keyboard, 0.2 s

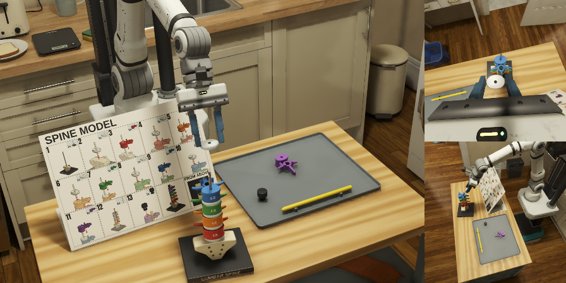R -51 754 1174, 13 84 -52, -97 -1 -24, 42. Base. Camera 1893, -3 54 84, 100 6 0

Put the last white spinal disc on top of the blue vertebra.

> a1 f3 s31 x10
